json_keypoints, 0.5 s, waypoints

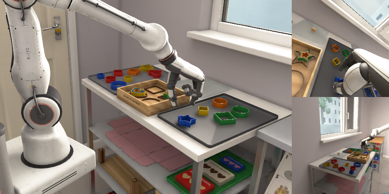R 486 -265 927, 3 0 -100, 84 -54 3, 28, tips 21 32 177, 21 102 179, 9 61 105, -14 57 94, -30 55 85. Base. Camera -435 -804 1391, 72 57 -39, 63 -78 3
{"arm": {"points": [482.3, -265.4, 1047.1, 465.7, -252.3, 926.6, 506.2, -278.6, 927.8], "thumb": [21.1, 31.8, 176.7], "index": [21.1, 101.7, 178.5], "middle": [9.0, 61.2, 105.1], "ring": [-13.8, 57.4, 93.5], "little": [-30.2, 55.3, 84.5]}, "base": [0.0, 0.0, 0.000]}

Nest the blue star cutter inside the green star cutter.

{"arm": {"points": [462.1, -287.7, 1030.0, 446.6, -276.0, 909.0, 488.1, -302.0, 911.1], "thumb": [21.9, 31.1, 176.8], "index": [20.9, 101.1, 178.4], "middle": [8.9, 61.5, 105.5], "ring": [-13.8, 57.5, 93.4], "little": [-30.6, 55.9, 84.1]}, "base": [0.3, 0.0, 0.000]}
